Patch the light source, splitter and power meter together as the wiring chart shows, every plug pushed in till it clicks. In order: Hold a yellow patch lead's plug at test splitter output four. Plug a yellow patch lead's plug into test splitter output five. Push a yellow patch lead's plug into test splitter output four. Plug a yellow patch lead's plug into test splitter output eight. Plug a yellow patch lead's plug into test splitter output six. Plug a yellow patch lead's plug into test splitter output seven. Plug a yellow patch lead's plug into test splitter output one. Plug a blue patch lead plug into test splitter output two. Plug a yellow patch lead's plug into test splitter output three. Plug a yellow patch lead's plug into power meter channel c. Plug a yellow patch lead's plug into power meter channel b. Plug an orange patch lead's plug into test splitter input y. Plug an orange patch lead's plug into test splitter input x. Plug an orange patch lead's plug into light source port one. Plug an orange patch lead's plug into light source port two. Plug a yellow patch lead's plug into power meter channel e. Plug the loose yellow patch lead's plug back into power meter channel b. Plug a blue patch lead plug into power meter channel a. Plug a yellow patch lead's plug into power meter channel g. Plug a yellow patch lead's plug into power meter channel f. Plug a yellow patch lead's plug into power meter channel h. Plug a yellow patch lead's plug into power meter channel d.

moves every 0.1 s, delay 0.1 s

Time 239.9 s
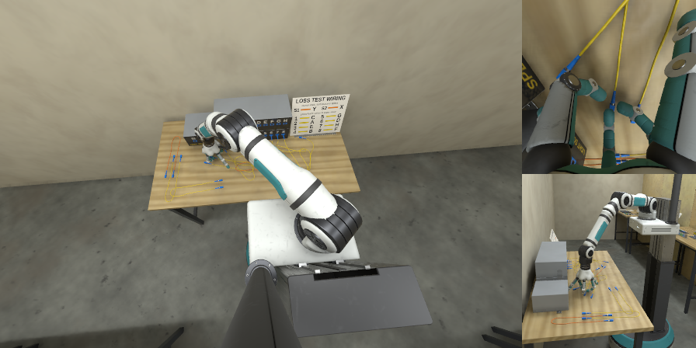C565 R424734391498600503410499457024t500480633i613463629m512516633r488516633l400460638e477603334

Rl478518482
Rl478519482
R491496502l477519481
R492497502l477519480
R493497502l476519479
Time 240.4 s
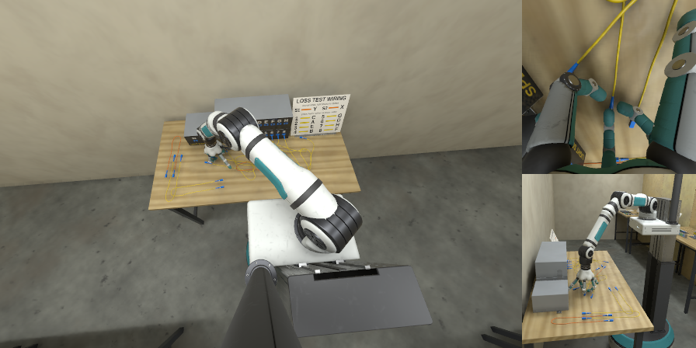C565 R427735390499600502413500451024t500480633i613463629m512516633r488516633l396459635e478602335

R493496502l477519479
R493496502l478518480
R493496502l478518480
R493495502l478517480
R493495501l479517480
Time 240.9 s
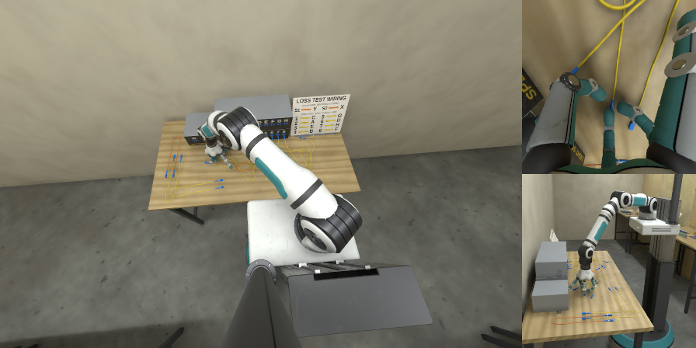C565 R428735390499600501413500451024t500480633i613463629m512516633r488516633l393463633e478602335

R493495501l479517480
R493495501l480516480
R493492493l480515480
R493489484l481514481
R493483480l482513480
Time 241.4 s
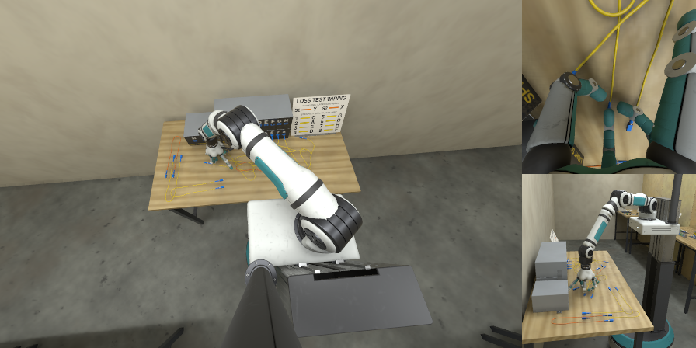C565 R429735387499600499413499451024t500480633i613463629m512516633r488516633l386464629e479600334

R492480480503489501500l483512481
R489483488503483501500l485511482
R485488497503475501500
R493497501501476499500l508493507
R495498503501478499500l511489510
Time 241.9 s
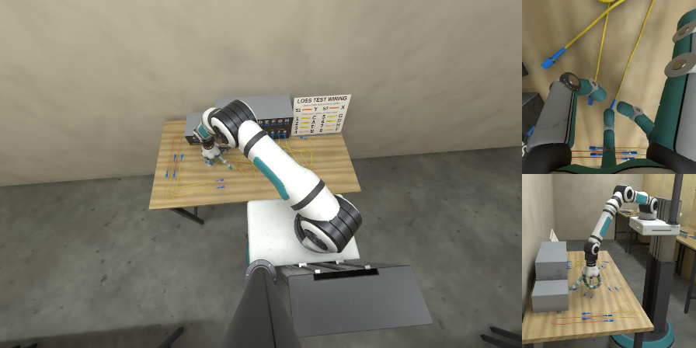C565 R426729382499600501424499435024t500480633i613463629m512516633r488516633l373476616e478592332

R494497503501480500500l511489509
R493496502500481500500l505493503
R493497501500481500500
R493498501500481500500l499497498
R493497502500482500500
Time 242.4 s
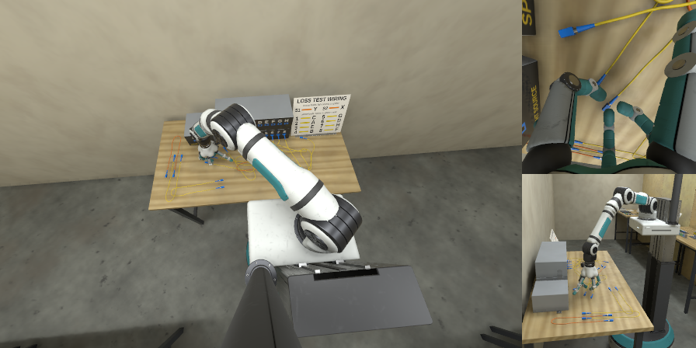C565 R422728384499600501454500411024t500480633i613463629m512516633r488516633l388465630e477595331

R493496503500482500500
R494497502500482500500l497499497
R494497503500483500500
R496498510500489500500
R498498516
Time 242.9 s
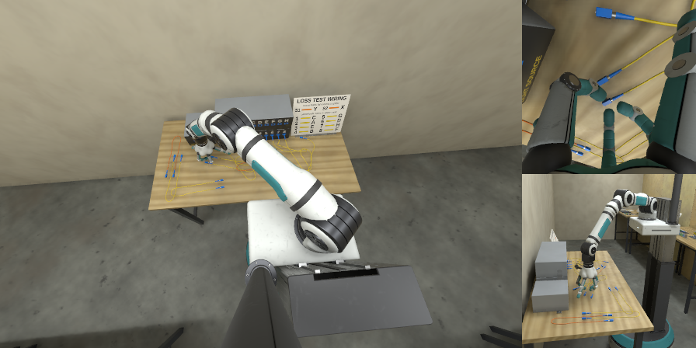C565 R418727386499600500485500401024t500480633i613463629m512516633r488516633l388463630e476599331

R500499512l498500498
hold
R501499499
hold
R501500499l497499497
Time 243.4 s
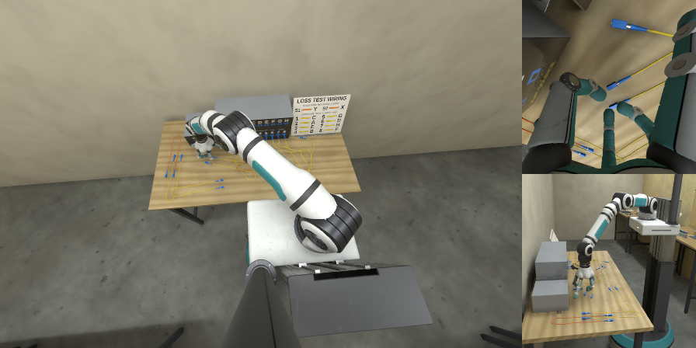C565 R417727390499600500486500401024t500480633i613463629m512516633r488516633l389464631e476603333

R500512499
R500524499
R501524498l498499498
R501515499
R501505499
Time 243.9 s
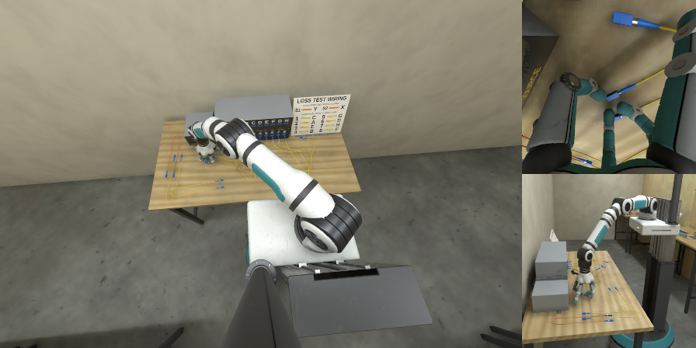C565 R417736390500600500486500401024t500480633i613463629m512516633r488516633l388464630e476611333

Rl500500499
R501498499
R501499499
Rt500502500m499499500r501499500l498499498
Rt500505500m497496500r503496500
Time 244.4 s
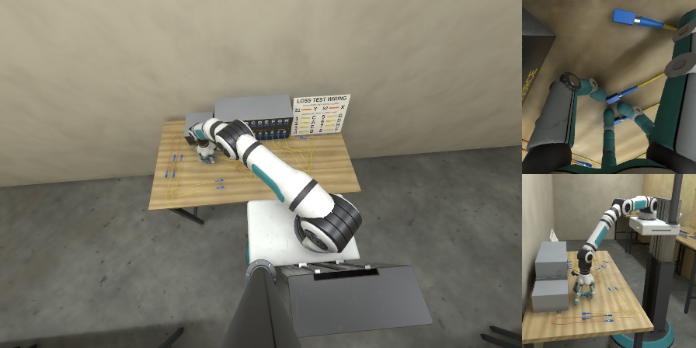C565 R417737390499600500486500401024t500480633i613463629m512516633r488516633l391465632e476612333

Rt500505500r503496500
Rt500505500m497496500r503496500
Rt500505500m497496500r503496500
Rt500505500m497496500r503496500
Rt500505500m497496500r503495500
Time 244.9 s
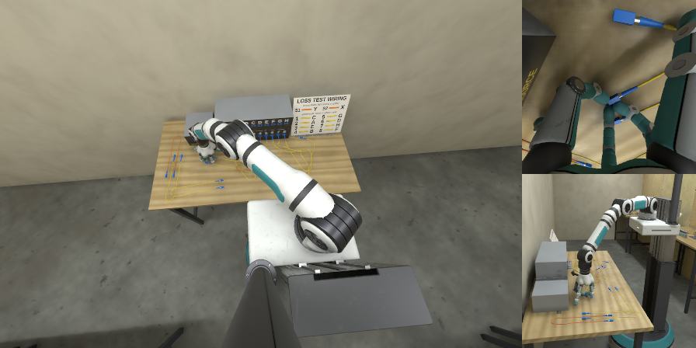C565 R417737390499600500486500401010t500488633i613463629m508511633r492511633l389464631e476612333

Rt500500499m500500499r503495499
Rt500499499r504495500
Rt500504497i499500501m497497497r502499497l499500499
Rt500506497i494502505m496496497r501499497l501501501
Rt500505498m497497498r500500498l503501503
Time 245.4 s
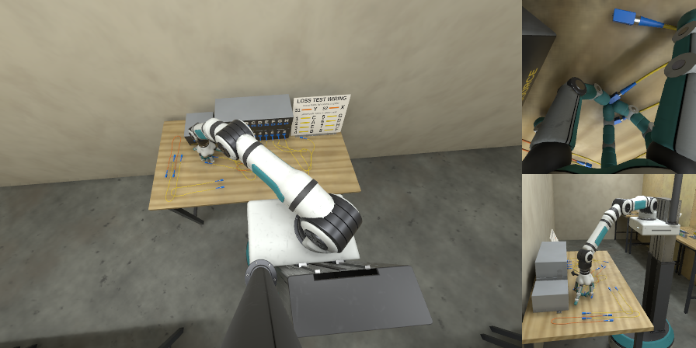C565 R417737390499600500486500401006t500489633i613463629m508510633r494507633l389464631e476612333

Ri494502505r502499498l503501502
Ri495502504m497496498l502501502
Ri494502504m497496497l503501502
Rt500504497i494502505m497495497r502498498l505502504
Ri494502504r503498498
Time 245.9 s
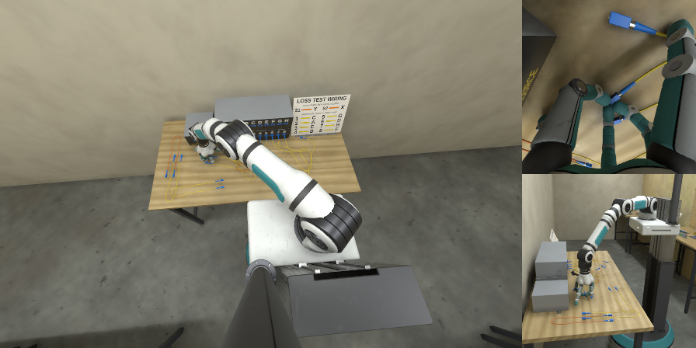C565 R417737390500600500486500401006t500490633i605466635m507511634r494507632l395466636e476612333

R501499499500499501500t500505496i494502504m497495496l506502504
R501496499i494502504l506502504
R501493499500501501500i494502504l507502504
R505492496500507501500i493502504l507502504
R509491493500514500500i493502504l506502503
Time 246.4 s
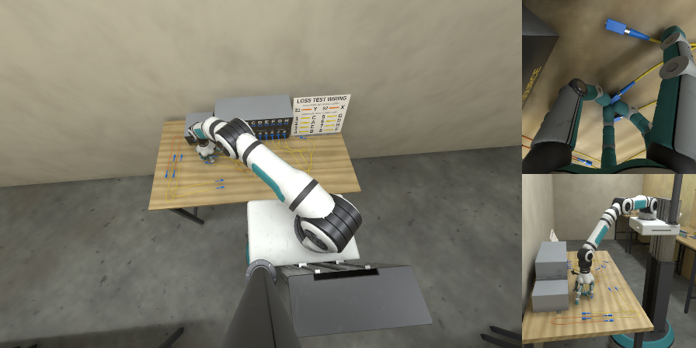C565 R417735390499600500484500401005t500490633i600468639m508510634r494507632l403469641e476610333

R511493492500517500500i494502503m496495496l506502503
R511497491500518500500
R512499491500518500500i496501502l504501502
R511499492500517500500
R507504495500511500500
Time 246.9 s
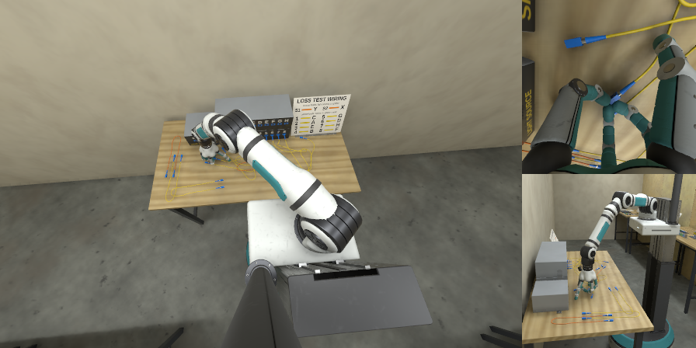C565 R423734386499600501454500411005t500490633i592470643m507510634r494507632l410471645e477602333

R503509498i498501502
R501508499
hold
hold
R503505498499500501500i496501502
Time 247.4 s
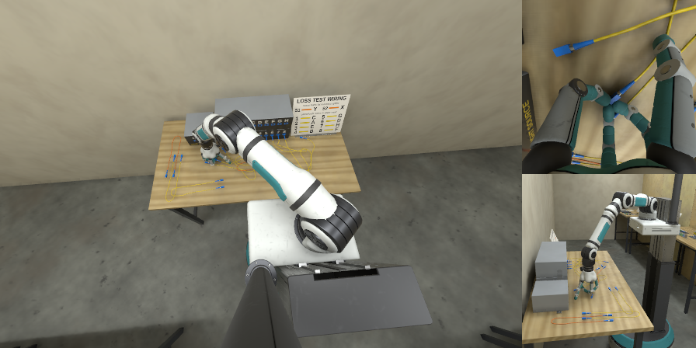C565 R423735386500600501448501415005t500490633i593470643m507510634r494507632l411471645e476602333

Rt500501498i501499499m498497497r501500499l495499498
Rt500495499i505498497m502502498r497505500l490497495
Rt500490500i513495492m504506499r494509500l481494487
Rt500490501m505507500r494509501l487496491
Ri509497494l491497493
Ri508497493l492497493
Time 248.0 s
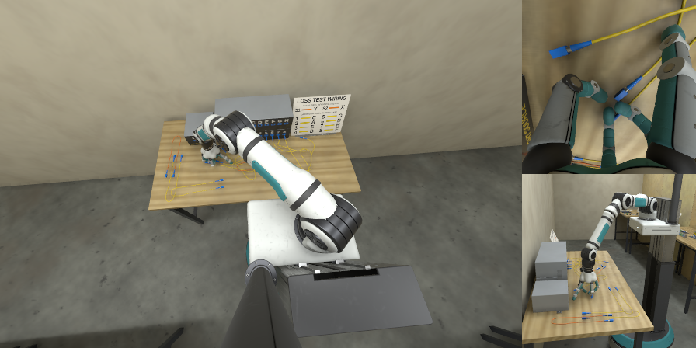C565 R424737385500600500448500415020t500481633i604466637m511515632r489514632l395466635e477603333

Ri511497490l494498495
Ri505499495
hold
hold
R501484499i500499500
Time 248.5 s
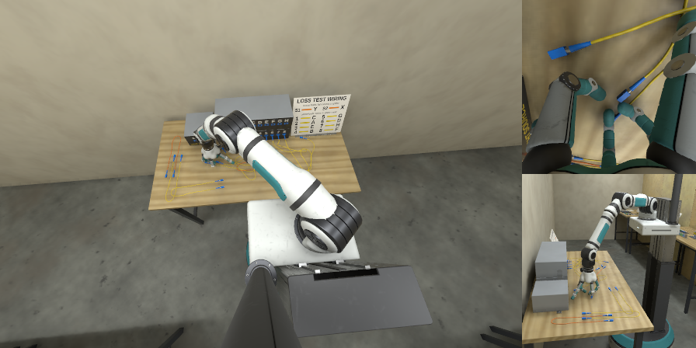C565 R424737385499600500448500415026t500479633i613464629m512517633r488517633l387463629e477603333

R501472499i500500501
R500478499
hold
R501499499i501500499
hold
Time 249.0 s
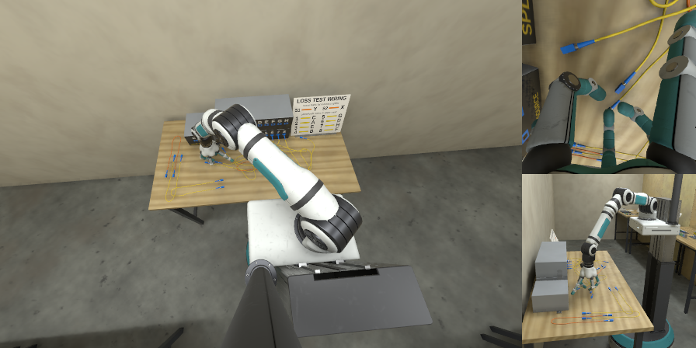C565 R424729385499600500448500415026t500479633i612464630m513517633r488517633l387463629e477597332

hold
hold
hold
R501496498504495499500t500501500i501499499m499499500r501500500
R502494498508489497500i502499498
